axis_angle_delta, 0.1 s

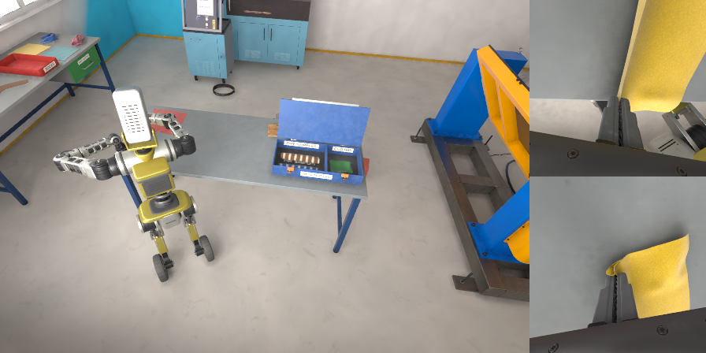R 499 -45 26, -21 -27 -94, -56 -75 34, 2. L 320 88 26, -20 -27 -94, -56 -75 34, 2. Base. Camera -1260 -12 1386, 60 -33 -73, -46 -89 2

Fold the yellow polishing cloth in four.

right position: 0.2 0.2 -0.2; rotation: -0.60 -0.80 0.02 0.3; gripper: 0.1
left position: 0.2 0.3 -0.3; rotation: -0.63 0.76 0.17 0.2; gripper: 0.0
base: 0.0 0.0 0.0
